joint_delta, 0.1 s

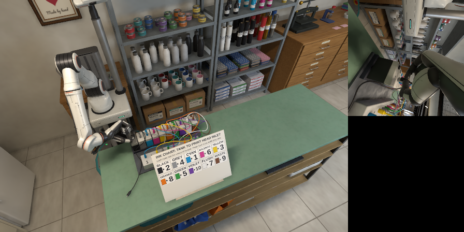R joints 10 26 121 17 104 105, 439 159 997, 26 81 -52, -95 31 1, 0, tips 24 52 155, 26 79 157, 9 64 89, -14 61 79, -31 59 72. Torso joints 584. Base. Camera 1255 184 1960, -66 20 -73, 36 93 -7

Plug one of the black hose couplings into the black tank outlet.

R500509500505492495500t505523487i505478486m500500500r500500500l501499500 B500500500
